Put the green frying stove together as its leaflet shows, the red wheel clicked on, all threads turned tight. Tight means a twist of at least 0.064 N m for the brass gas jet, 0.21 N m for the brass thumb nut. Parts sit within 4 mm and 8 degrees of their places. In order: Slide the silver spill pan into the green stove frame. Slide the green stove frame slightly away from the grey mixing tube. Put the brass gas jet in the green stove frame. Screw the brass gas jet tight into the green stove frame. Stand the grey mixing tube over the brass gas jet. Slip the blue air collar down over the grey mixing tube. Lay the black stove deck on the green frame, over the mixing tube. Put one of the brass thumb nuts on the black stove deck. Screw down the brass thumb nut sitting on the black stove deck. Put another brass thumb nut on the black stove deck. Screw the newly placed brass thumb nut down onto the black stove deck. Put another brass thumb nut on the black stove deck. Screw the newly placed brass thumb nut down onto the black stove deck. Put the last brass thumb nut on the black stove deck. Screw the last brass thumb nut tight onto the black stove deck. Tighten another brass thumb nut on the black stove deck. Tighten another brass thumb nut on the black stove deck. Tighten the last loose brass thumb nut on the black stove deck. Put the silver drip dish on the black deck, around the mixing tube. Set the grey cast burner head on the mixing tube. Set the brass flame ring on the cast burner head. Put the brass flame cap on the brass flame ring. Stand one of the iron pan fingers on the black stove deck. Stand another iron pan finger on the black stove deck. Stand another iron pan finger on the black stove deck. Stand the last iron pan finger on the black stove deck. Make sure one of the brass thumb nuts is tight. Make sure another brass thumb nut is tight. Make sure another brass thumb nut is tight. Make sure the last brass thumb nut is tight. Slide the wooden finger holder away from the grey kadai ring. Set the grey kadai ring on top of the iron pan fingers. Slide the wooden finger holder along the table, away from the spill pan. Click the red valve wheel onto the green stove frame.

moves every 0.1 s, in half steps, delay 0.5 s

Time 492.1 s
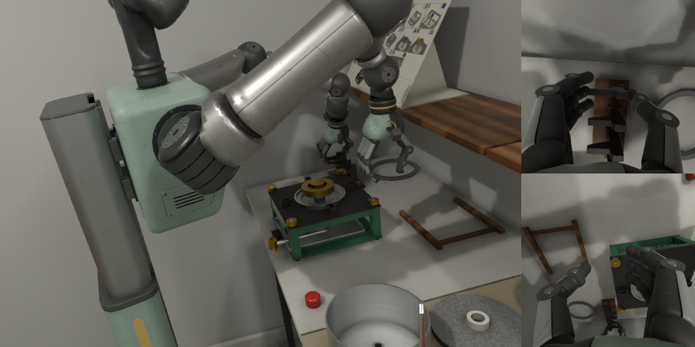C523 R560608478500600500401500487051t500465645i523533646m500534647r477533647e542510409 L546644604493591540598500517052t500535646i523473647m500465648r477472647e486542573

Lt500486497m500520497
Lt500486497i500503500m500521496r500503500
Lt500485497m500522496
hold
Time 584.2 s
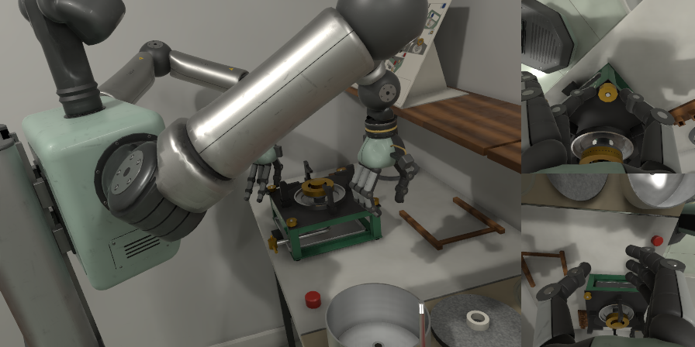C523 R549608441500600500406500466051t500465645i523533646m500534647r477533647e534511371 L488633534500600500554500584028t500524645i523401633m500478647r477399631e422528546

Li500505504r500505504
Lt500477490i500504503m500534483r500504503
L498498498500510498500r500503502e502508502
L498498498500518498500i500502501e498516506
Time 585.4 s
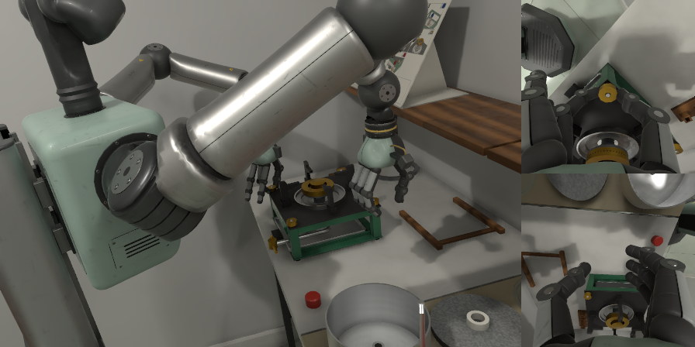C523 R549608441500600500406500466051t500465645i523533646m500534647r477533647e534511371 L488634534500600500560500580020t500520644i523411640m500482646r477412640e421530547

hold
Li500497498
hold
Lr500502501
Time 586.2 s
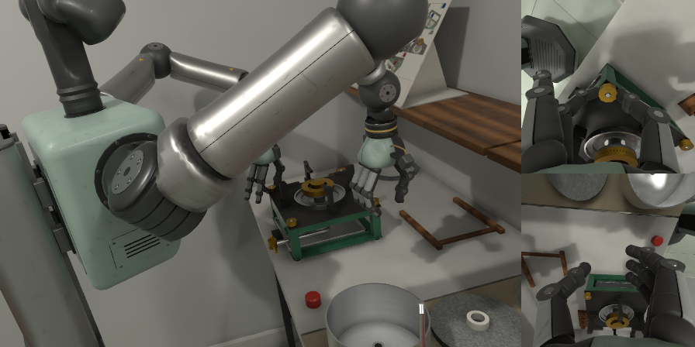C523 R549608441500600500406500466051t500465645i523533646m500534647r477533647e534511371 L488634534500600500569500573021t500520644i523414642m500481646r477417643e422530547

Li500504502r500502500
Li500505503
hold
L498496498500506500500i500504502r500502501
L496496498500512500500
L496496498502512500500
L496496498502508500500
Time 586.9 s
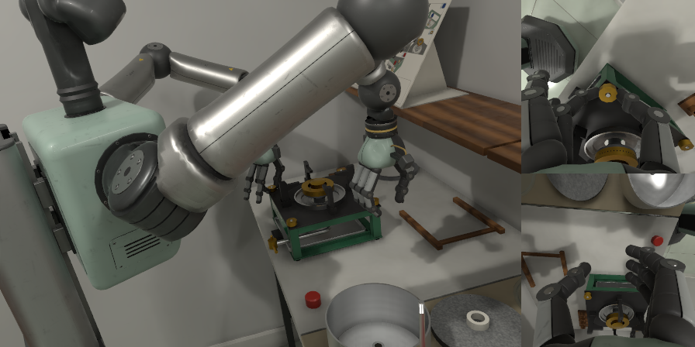C523 R549608441500600500406500466051t500465645i523533646m500534647r477533647e534511371 L488634534500600500569500573021t500520644i523416643m500482646r477420644e421530547

hold
Li500501500m500533483
hold
Lt500488496m500518493
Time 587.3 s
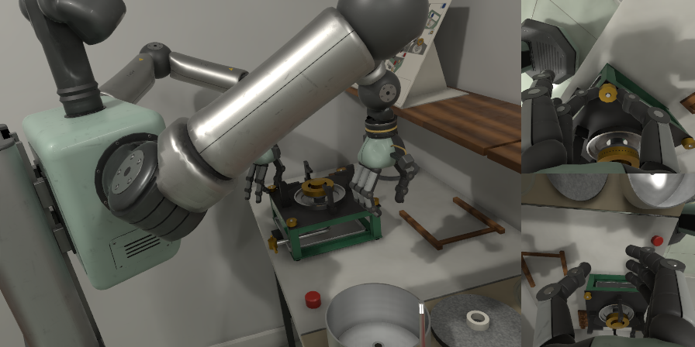C523 R549608441500600500406500466051t500465645i523533646m500534647r477533647e534511371 L488634534500600500572500569021t500520644i523420645m500482646r477422645e422530547

Lt500501500i500499500m500501500
L498498498m500499500
hold
L498484498t500500499
L498460498m500499500
L500456498t500504500i500499499m500495500r500498499
L498476498t500506500i500488493m500493500r500487493
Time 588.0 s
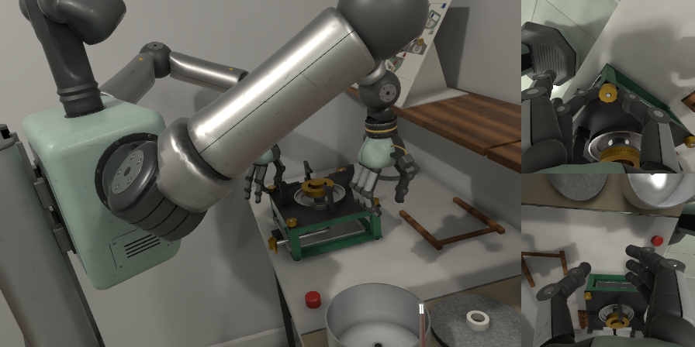C523 R549608441500600500406500466051t500465645i523533646m500534647r477533647e534511371 L488633534500600500573500568023t500522645i523421645m500481646r477422645e422529547

L498494500i500486492r500483491
Li500486492r500482488
Lt500502500i500489492r500487491
Li500491493r500491493
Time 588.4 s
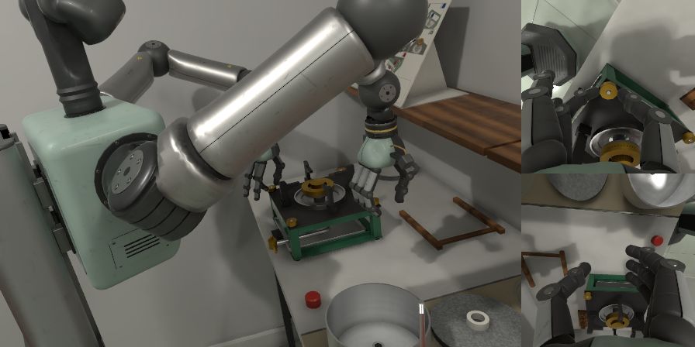C523 R549608441500600500406500466051t500465645i523533646m500534647r477533647e534511371 L488630534500600500574500568025t500523644i523420645m500480646r477422645e421528546

Li500493494r500494495
L498500498i500494495
hold
Lr500497498
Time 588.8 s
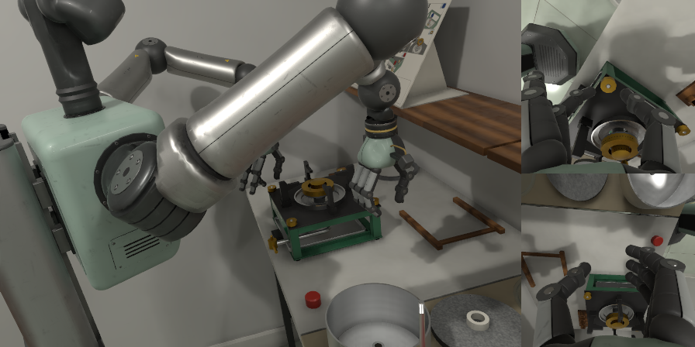C523 R549608441500600500406500466051t500465645i523533646m500534647r477533647e534511371 L488627534500600500574500568037t500528645i523406636m500473646r477405636e420526546

hold
Lr500497498
hold
R498490498e500494506 L498490498e504494500
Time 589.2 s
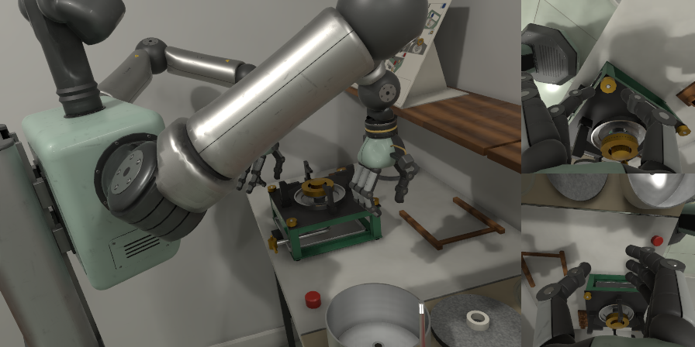C523 R549608441500600500406500466051t500465645i523533646m500534647r477533647e534511371 L488627534500600500574500568038t500528645i523398630m500473646r477400631e420526546

R498478498e500480506 L498478498e504480500
R498464498e502466506 L498464498e504466500
R498452498e500458506 L498452498e502458500
R498446498e498456504 L498446498e502456498
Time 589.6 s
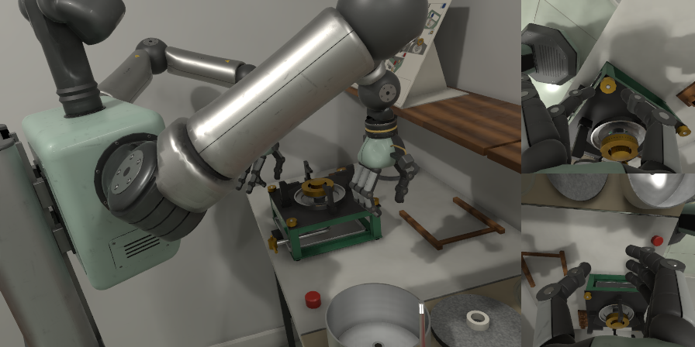C523 R549608441500600500406500466051t500465645i523533646m500534647r477533647e534511371 L488627534500600500574500568038t500528645i523397629m500473646r477397629e420526546

R498452498e500460504 L498452498e502458498
R498456500e500462506 L498456500e504460500
R498460500e500462506 L498460500e504462500
R498460498e500462506 L500460498e504462500
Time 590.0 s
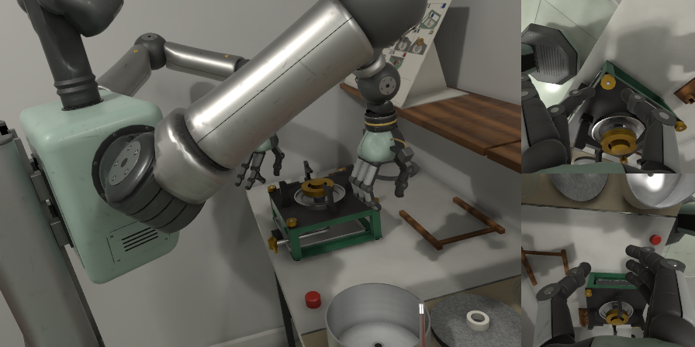C523 R549602441500600500406500466051t500465645i523533646m500534647r477533647e534504370 L488621534500600500574500568038t500528645i523397629m500473646r477398630e420519546

R498462498e502464506 L498462498e504464500
R498460498e502462506 L498460498e504462500
R498458498e502462506 L498458498e504462500
R498460498e502462506 L498458498e504460500
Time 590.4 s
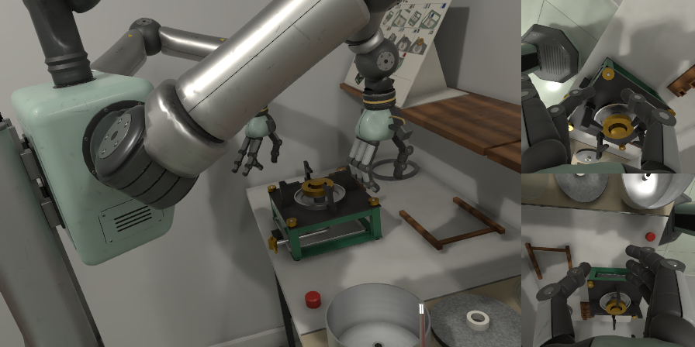C523 R549593441500600500406500466051t500465645i523533646m500534647r477533647e533497370 L488612534500600500574500568038t500528645i523397629m500473646r477398630e420512546

R498468498e505464508 L498468498e506464500
R498482498e505476508 L498482498e506478500
Le506494500
L500498500
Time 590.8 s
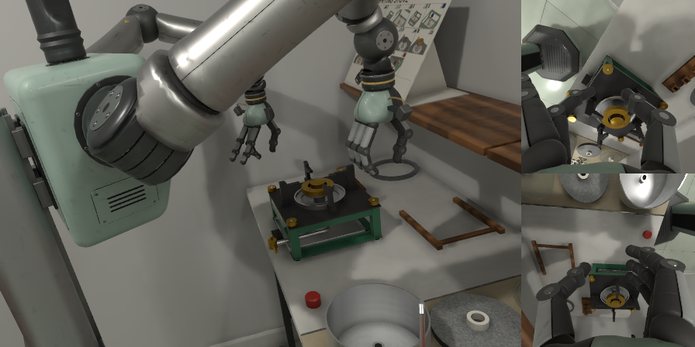C523 R549583441500600500406500466051t500465645i523533646m500534647r477533647e533486370 L488602534500600500574500568038t500528645i523397629m500473646r477398630e420501546

hold
hold
hold
B501501497
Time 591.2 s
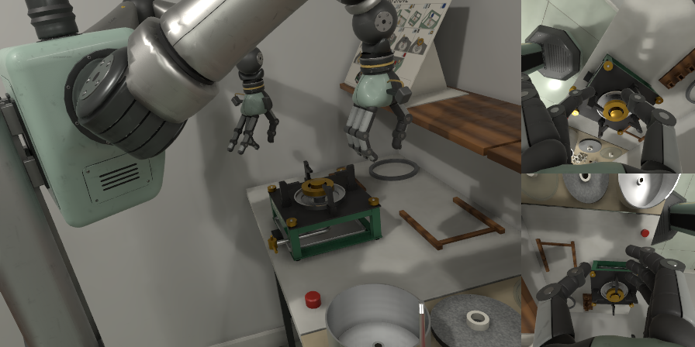C523 R549578441500600500406500466051t500465645i523533646m500534647r477533647e534481371 L488597534500600500574500568038t500528645i523397629m500473646r477398630e420496546

B502502488
B505505475
B507508462
B510510450
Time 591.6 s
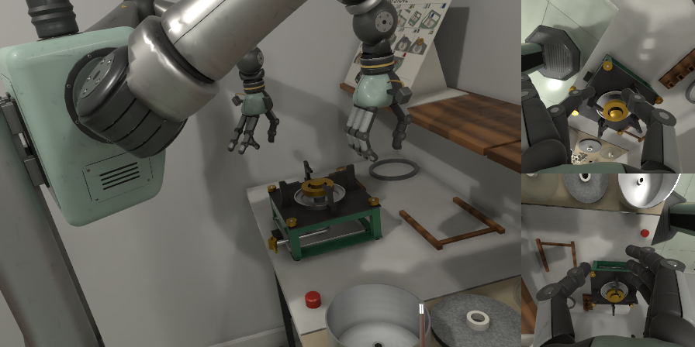C523 R549578441500600500406500466051t500465645i523533646m500534647r477533647e534481371 L488597534500600500574500568038t500528645i523397629m500473646r477398630e420496546

B511511441
B513513434
B514514429
B515514426
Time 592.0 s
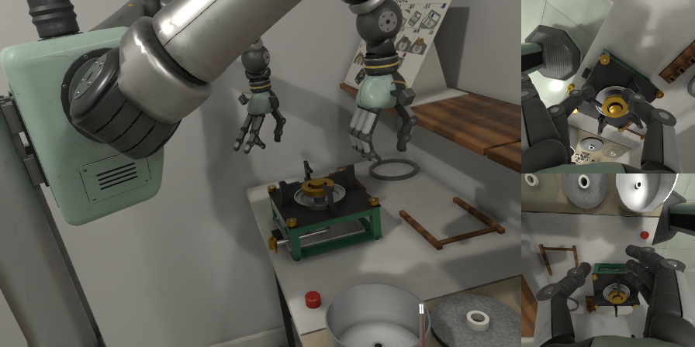C523 R551577433500600500404500473051t500465645i523533646m500534647r477533647e531481365 L497597531500600500578500562038t500528645i523397629m500473646r477398630e430496548

B514514426
R498498498 B514513429
B513512433
B512511441
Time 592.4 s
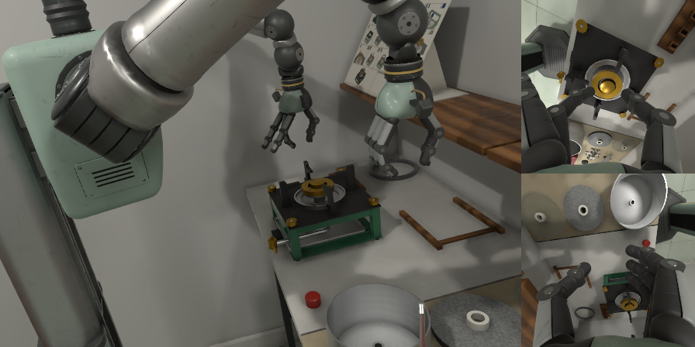C523 R555578413500600500400500493051t500465645i523533646m500534647r477533647e521481350 L521597519500600500589500546038t500528645i523397629m500473646r477398630e459496549

B509510450
B507508460
B505505473
B503503487
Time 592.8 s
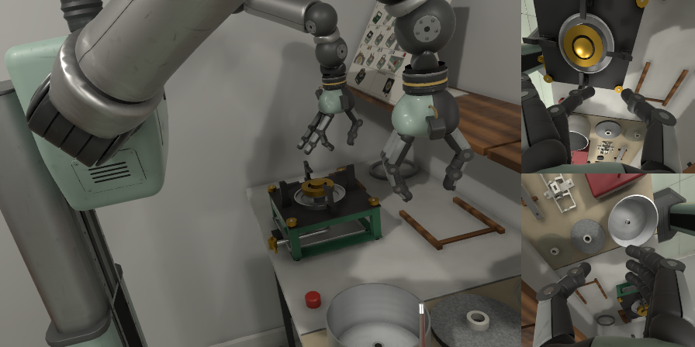C523 R554578390500600500401500515051t500465645i523533646m500534647r477533647e507481335 L544597501500600500597500525038t500528645i523397629m500473646r477398630e490496543

hold
hold
hold
hold
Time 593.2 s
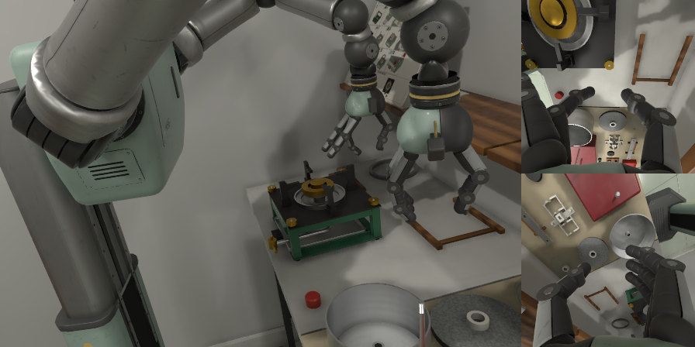C523 R551578377500600500404500527051t500465645i523533646m500534647r477533647e498481328 L555597488500600501599500513038t500528645i523397629m500473646r477398630e507496537

hold
L498508500500478500500
L498518502500452500500
L496524504500434498500
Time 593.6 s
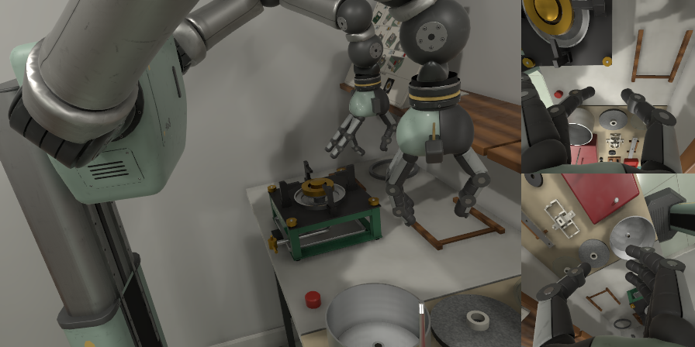C523 R551577376500600500404500527051t500465645i523533646m500534647r477533647e498481328 L555597488500600500599500512038t500528645i523397629m500473646r477398630e507496537

L496526504500424498500
L496528504500422500500e508528501
L498530504500420500500e510526497
L498530504500418498500e508526499
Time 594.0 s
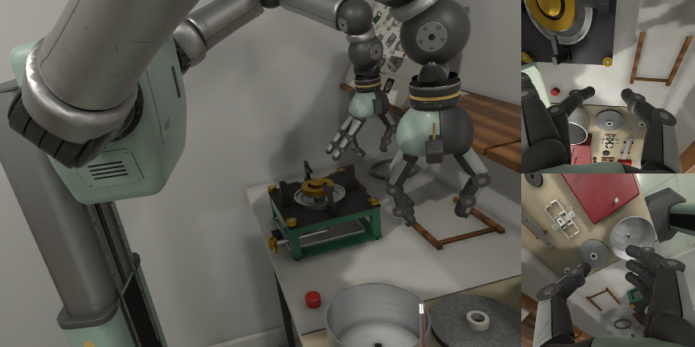C523 R551578376500600500404500527051t500465645i523533646m500534647r477533647e498481328 L555599488500600500596500529038t500528645i523397629m500473646r477398630e508498537

L496530504498418498500
L496528504498418500500
L498528504500418500500
L498530504500420498500
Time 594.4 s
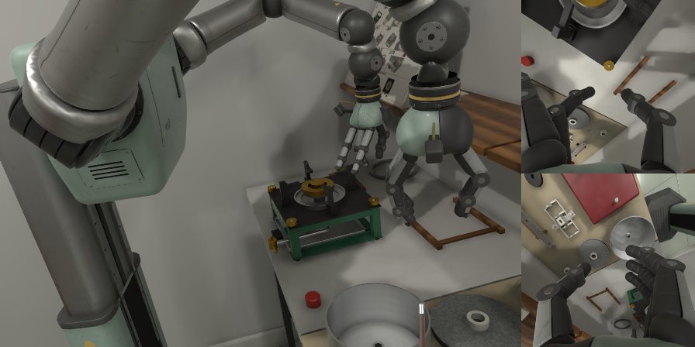C523 R551578376500600500404500527051t500465645i523533646m500534647r477533647e498481328 L555604489500600501569500573038t500528645i523397629m500473646r477398630e509503539

L496530504500418498500
L496528504498418500500e502526502
L498528504498420500500e504522498
L498528502500422500500
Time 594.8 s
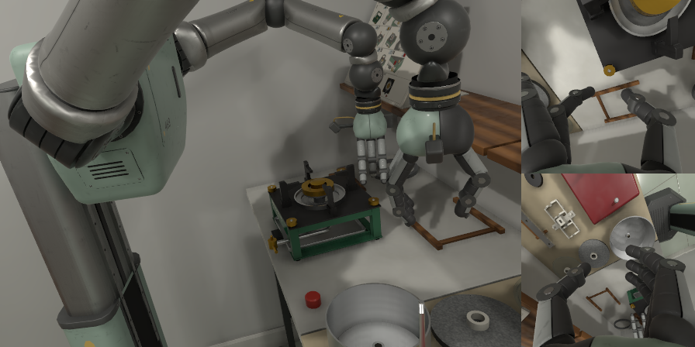C523 R551577376500600500404500527051t500465645i523533646m500534647r477533647e498481328 L555612490500600501505499600038t500528645i523397629m500473646r477398630e510511540

L498530502500424500500
L498530500500438498500
L496526500500458498500
L498514500500480500500
